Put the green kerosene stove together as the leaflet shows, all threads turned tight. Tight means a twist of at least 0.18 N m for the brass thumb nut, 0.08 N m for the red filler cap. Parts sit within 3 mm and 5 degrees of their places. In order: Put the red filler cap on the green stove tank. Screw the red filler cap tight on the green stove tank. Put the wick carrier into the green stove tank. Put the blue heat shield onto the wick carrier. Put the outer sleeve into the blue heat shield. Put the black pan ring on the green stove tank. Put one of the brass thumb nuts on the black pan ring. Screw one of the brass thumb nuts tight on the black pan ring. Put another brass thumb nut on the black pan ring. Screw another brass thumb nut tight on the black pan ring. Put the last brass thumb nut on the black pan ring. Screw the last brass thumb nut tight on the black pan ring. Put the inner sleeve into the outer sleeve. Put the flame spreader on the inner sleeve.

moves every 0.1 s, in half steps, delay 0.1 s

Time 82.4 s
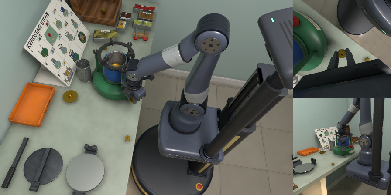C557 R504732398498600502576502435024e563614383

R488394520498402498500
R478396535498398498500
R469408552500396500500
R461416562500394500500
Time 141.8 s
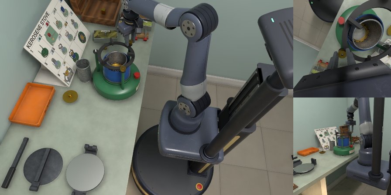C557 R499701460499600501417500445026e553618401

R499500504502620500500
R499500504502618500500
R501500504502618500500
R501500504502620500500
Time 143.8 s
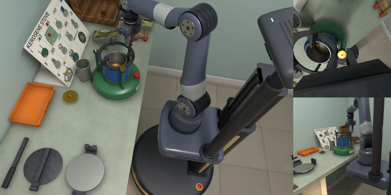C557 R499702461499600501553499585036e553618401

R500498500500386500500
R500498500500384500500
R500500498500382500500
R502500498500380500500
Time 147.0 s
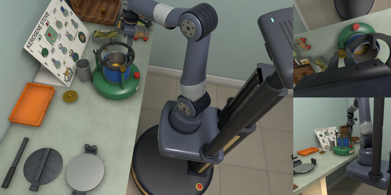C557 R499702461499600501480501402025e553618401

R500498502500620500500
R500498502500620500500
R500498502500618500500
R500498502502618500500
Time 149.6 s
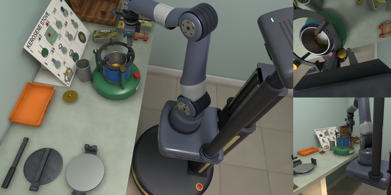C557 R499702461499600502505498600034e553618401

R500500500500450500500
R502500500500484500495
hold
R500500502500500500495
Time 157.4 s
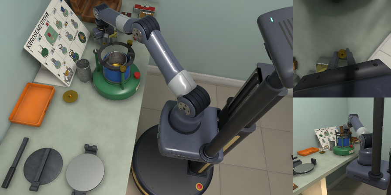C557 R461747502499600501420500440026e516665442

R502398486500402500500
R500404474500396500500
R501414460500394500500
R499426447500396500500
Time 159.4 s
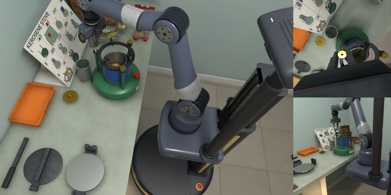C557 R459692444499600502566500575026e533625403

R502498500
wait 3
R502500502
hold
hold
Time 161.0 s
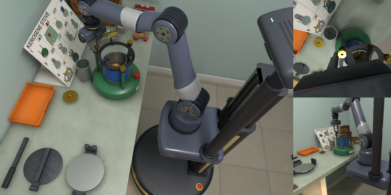C557 R459699445499600501567500574026e532625404

R500506500
hold
hold
R502500500500546500500
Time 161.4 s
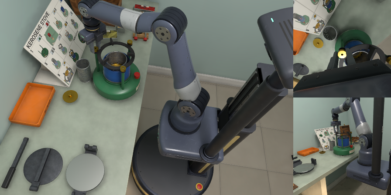C557 R459701445499600501567500574026e531626404

R502500500500592500500
R502500500500608502500
R500500500500610502500
R500500500498610500500
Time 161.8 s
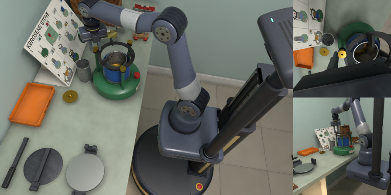C557 R459701445499600502596501529026e532625404

R500500500498610500500
R500500500500612500500
R500500500500610500500
R500500500500610500500
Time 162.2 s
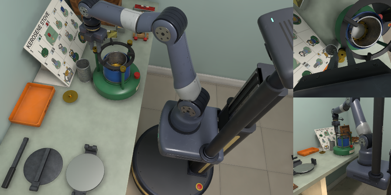C557 R459701445499600501586501448026e531626404

R500500500500610502500
R498500500500612502500
R498500500500612500500
R498500500500610500500
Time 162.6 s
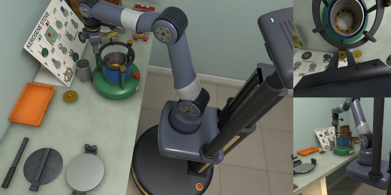C557 R459701445499600501519501402026e532625404

R498500502500610502500
R498500502500610502500
R500500502500612502500
R500500502500612500500
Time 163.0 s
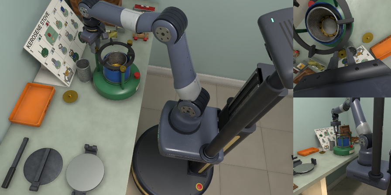C557 R459701445499600501440500420026e531626404

R500500502500610500500
R500500502500610502500
R500500502500610500500
R500500502500608500500
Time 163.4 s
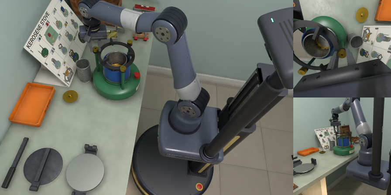C557 R459701445499600501400499493026e532626404

R500500502502608500500
R502500502502610500500
R502500502500610500500
R502500502500612502500
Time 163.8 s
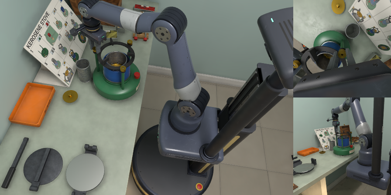C557 R459701445499600501427499568025e531626404

R502500502500610500500
R502500502500612500500
R502500500500604500500
R502500500500564500500
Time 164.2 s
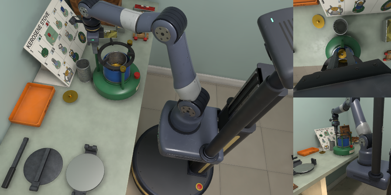C557 R459701445499600501502499600025e531626404

R502500500500524500500
hold
hold
R502500500500448500510
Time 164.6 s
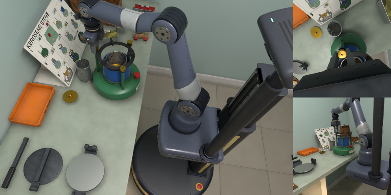C557 R459701445498600501531500595025e532626404

R502500500500400500508
R502500500502382500500
R502498500502382500500
R502498498500380500500
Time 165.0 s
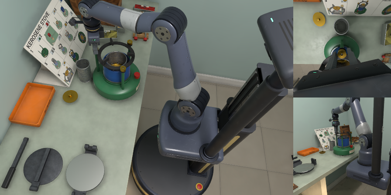C557 R459701445499600501473498596033e532626404

R500498500500380500500
R500498500500382500500
R502498500500382500500
R502500500500384500500
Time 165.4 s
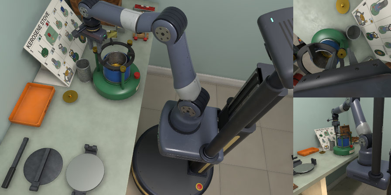C557 R459701445499600501407498537033e531626404

R502500500500382500500
R502498498500382500500
R502498498500380500500
R502498500500380500500
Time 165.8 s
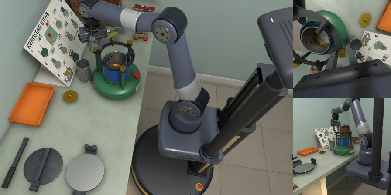C557 R459701445499600501413499451033e532626404

R500500500500384500500
R500500500502382500500
R502498500502382500500
R502498500500380500500
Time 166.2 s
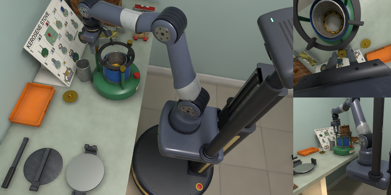C557 R459701445499600501483501401033e531626404

R502498500500382500500
R502500500500380500500
R502498498500382500500
R502498500500384500500
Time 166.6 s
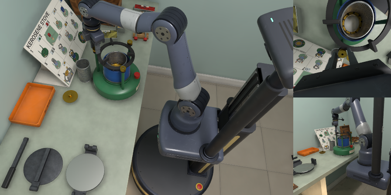C557 R459701445499600501568502426033e531626404

R502498500502380500496
R502500500502380500500
R500500498500400500496
R500500500500482500500
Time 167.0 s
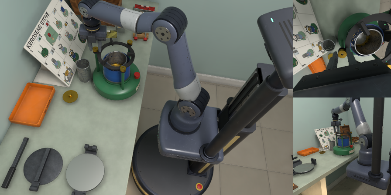C557 R459701445499600501600501507029e532626404

R500498500500570502496
R500498498500610502500
R500498498500620500500
R500500498498620500500
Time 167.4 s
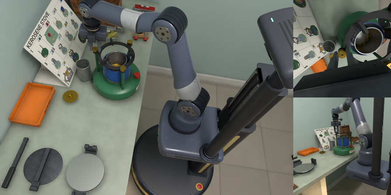C557 R459701445499600501598502479026e532626404

R500500500498618502500
R500500500500618502506
R500500500500620500500
R500500500500618500500
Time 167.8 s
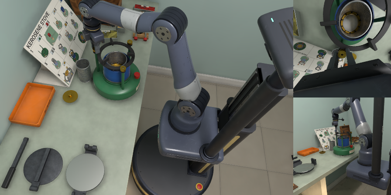C557 R459701445499600501544502410026e532625404

R500498500500620500500
R500498500500618500500
R500500500500618502500
R500500502500618502500
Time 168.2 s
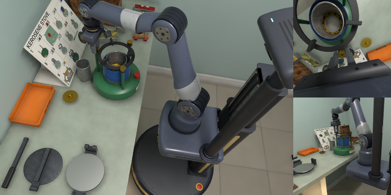C557 R459701445499600501457501410025e531626404

R500500500500618500506
R500498500500618500500
R500498500500620500500
R500498500500618502500
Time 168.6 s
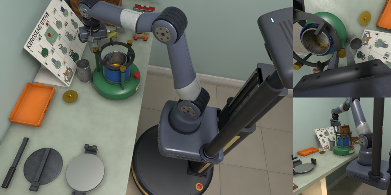C557 R459701445499600501403499478025e531626404

R500498500500618502500
R500498500500620502500
R500498500500620502500
R500498500500616502500
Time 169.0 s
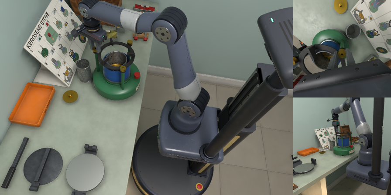C557 R459701445499600501422498563025e532626404

R500498500500618502500
R500498500500620502500
R500498500500610502500
R500498500500570500500
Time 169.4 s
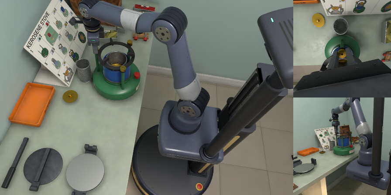C557 R459701445499600501499499600025e532626404

R500498500500524500500
hold
hold
R500498500500448502510
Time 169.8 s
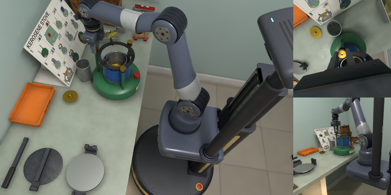C557 R459701445499600501531499595025e531626404

R500498500500398502500
R502500500500382500500
R502500500500380500500
R502500500500382500500
